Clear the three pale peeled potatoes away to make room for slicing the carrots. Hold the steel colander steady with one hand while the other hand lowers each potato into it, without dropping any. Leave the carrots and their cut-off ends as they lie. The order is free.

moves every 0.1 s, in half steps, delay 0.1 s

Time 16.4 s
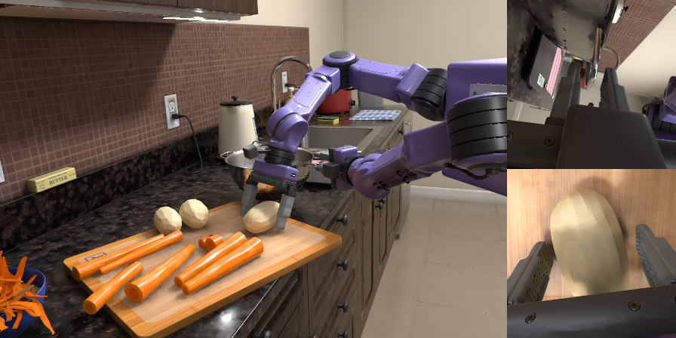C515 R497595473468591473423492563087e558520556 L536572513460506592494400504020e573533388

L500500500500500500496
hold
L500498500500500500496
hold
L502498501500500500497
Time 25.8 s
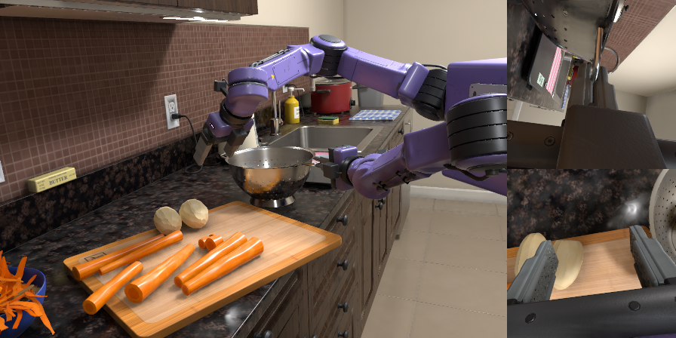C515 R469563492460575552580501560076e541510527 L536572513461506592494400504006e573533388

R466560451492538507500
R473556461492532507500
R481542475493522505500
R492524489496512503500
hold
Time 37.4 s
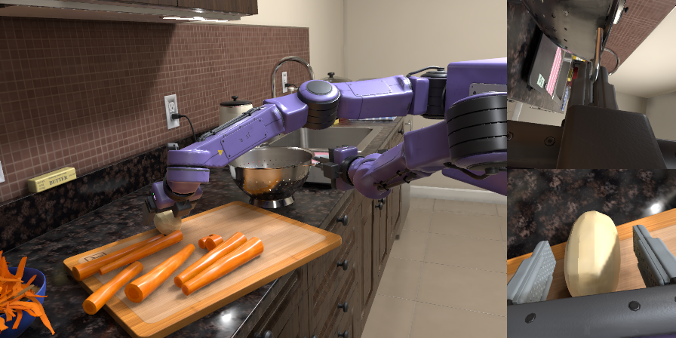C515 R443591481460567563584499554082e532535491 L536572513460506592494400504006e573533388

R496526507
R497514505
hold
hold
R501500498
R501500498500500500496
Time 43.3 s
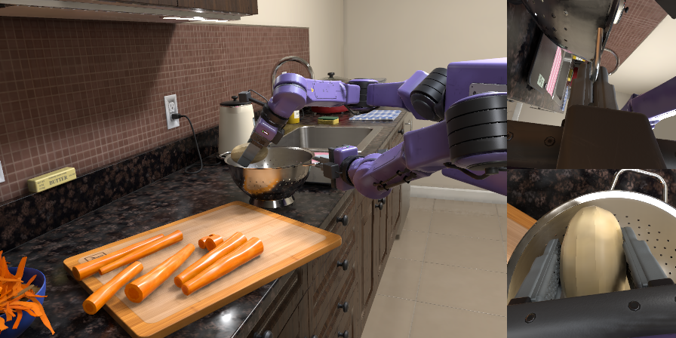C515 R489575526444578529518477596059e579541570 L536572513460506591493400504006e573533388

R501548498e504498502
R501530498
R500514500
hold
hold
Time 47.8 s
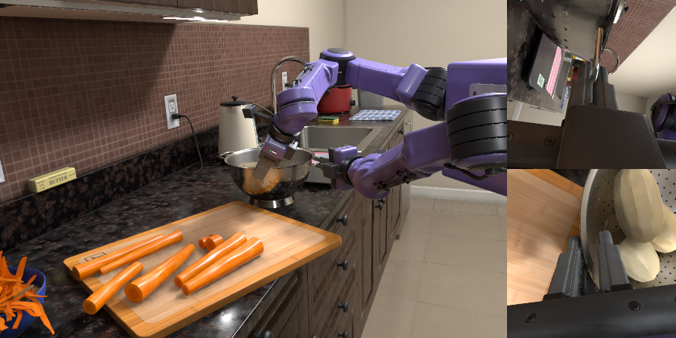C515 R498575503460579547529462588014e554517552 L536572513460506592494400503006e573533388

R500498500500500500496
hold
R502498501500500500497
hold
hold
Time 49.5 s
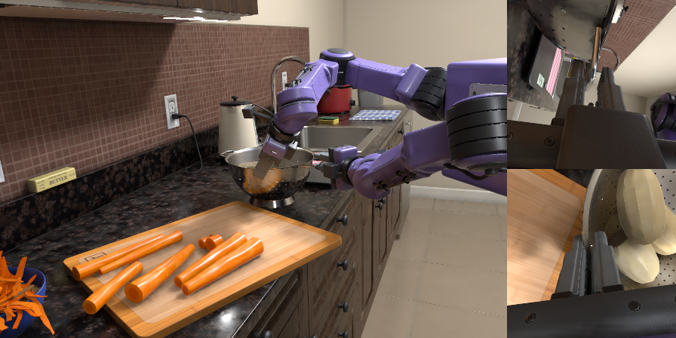C515 R498575503460579547527462588008e554517552 L536572513461506592494400504040e573533388

hold
L505500487
L514498469
R498498504 L525492446499498502505
R488498514 L537486427
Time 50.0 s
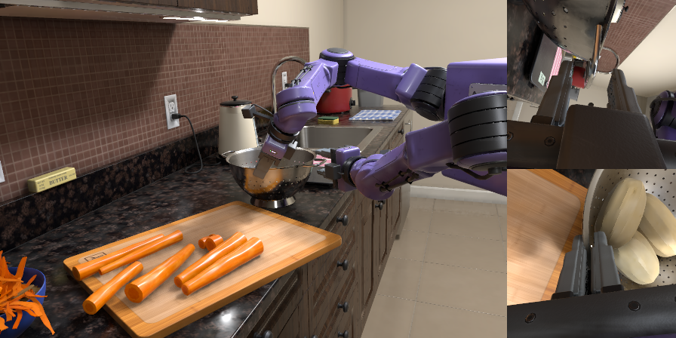C515 R498575503461579547527461588008e554517552 L538572508460506592494400504045e573531384

R477498528 L547476416500498500531
R464498544 L555464414
R450498558 L555456423500500500520e522454417
R435498566 L549458435
R424498567 L534468455502500501500
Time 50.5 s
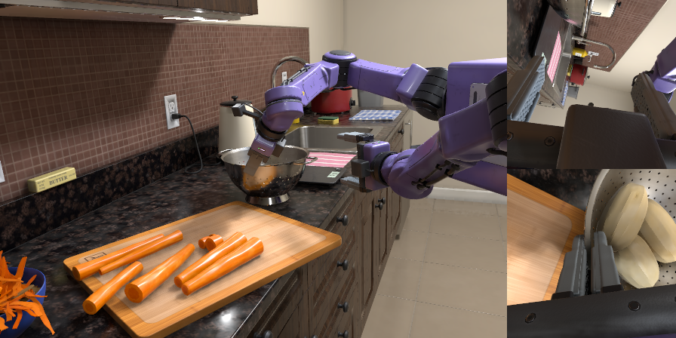C515 R489574512461579547529462588008e557519555 L549564490459506591494400504094e577521366

R416500563 L519482476
R408500557
R404500552
R400498543
R396498532
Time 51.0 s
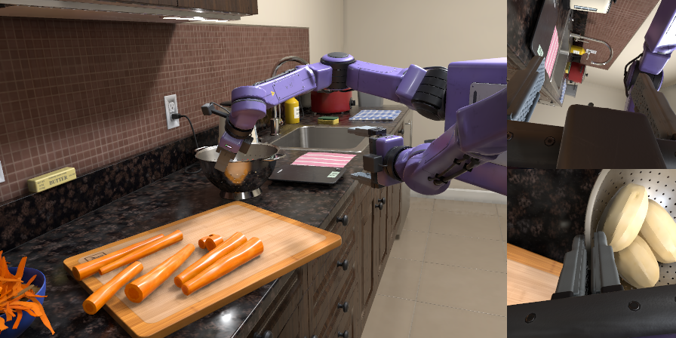C515 R468575525461579548529462588008e554520552 L552562487459505591494400503094e579519363

R395498521
R397498513
R403500505
R413500499
R428500495
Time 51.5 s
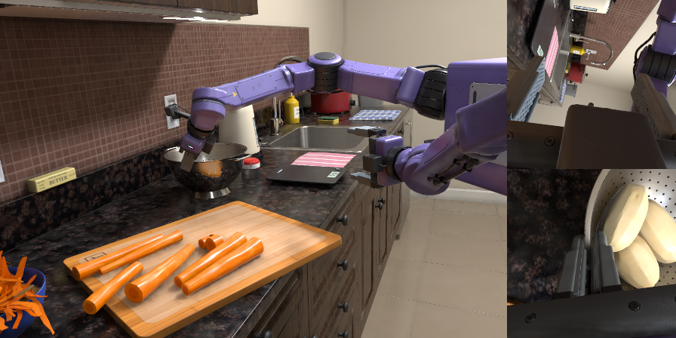C515 R445575529461579548530461587008e542520537 L552562487459505591494400503094e579519363

R443500493
R462502494
hold
hold
R498500499
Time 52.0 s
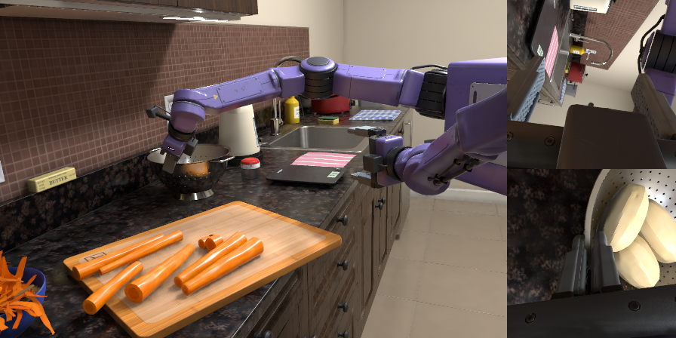C515 R438575528461578548530461587008e538522529 L552562487459505591494400503094e579519363

hold
hold
R498500499497498501534
hold
hold
R500500500500498500500
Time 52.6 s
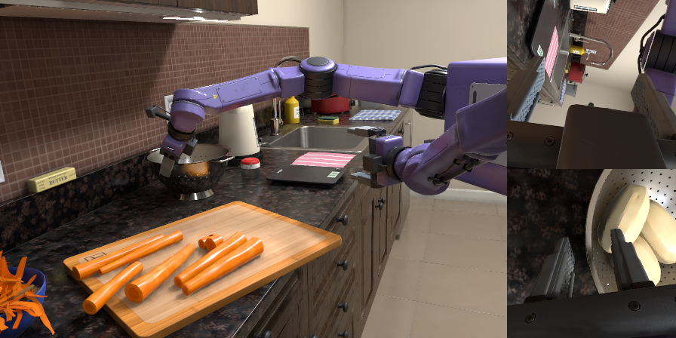C515 R437575528460579547529462588042e538522529 L552562487459505591494400503094e579519363

R505492496
R509480491
R517464484
R529448479500500500503
R546442476500500500521e522470531
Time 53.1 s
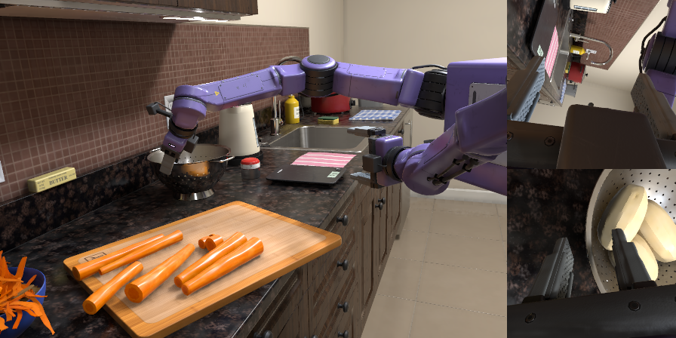C515 R439571526460579547529462588042e540519531 L552562487459505591494400503094e579519363

R564440476e528468541
R576442478500500500520e537470550
R585444478e540470549
R582448479501502498511e538478544
R572456483e532484534
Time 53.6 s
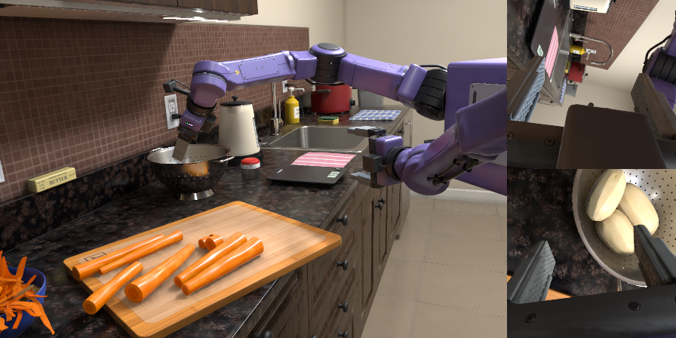C515 R455557521459578547529462588094e548512542 L552562487459505591494400503094e579519363

R549470487e521486520
R526486493
hold
hold
hold
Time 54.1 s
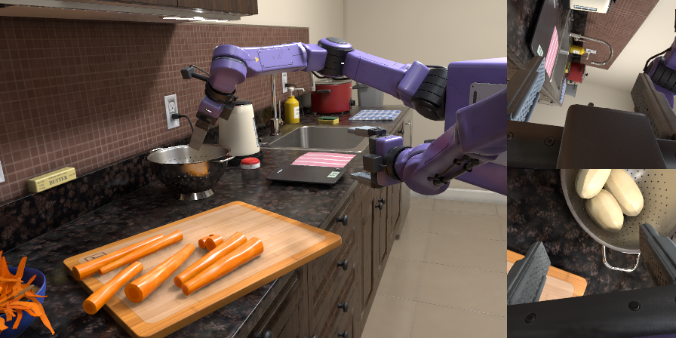C515 R463552519460578547529462588094e551510545 L552562487459505591494400503094e579519363

hold
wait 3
R498500499
hold
hold
hold
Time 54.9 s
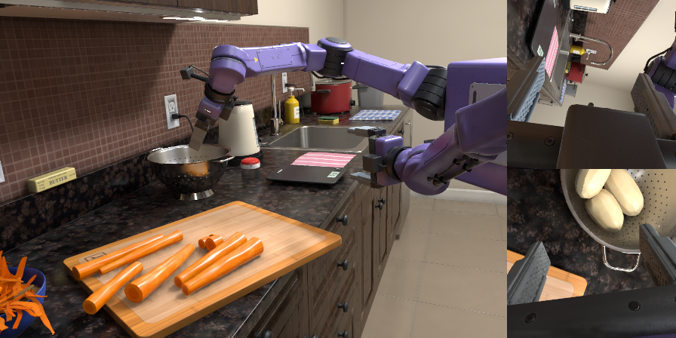C515 R463553519460578547529462588094e551510545 L552562487459505591494400503094e579519363

hold
hold
hold
hold
hold
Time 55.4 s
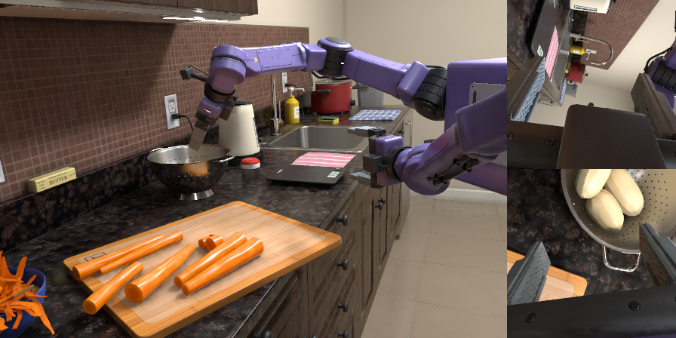C515 R463552519460578547529462588094e551510545 L552562487459505591494400503094e579519363

hold
hold
hold
hold
hold
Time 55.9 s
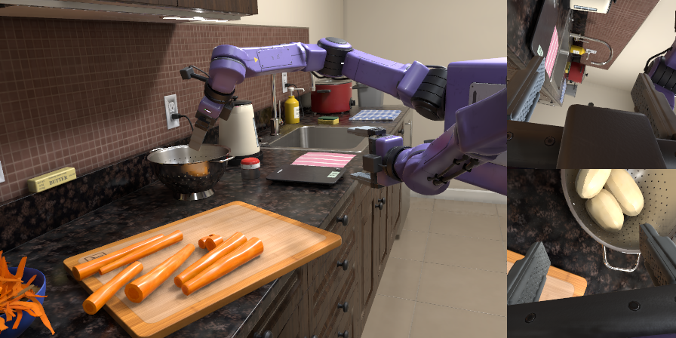C515 R463552519460578547529462588094e551510545 L552562487459505591494400503094e579519363

done
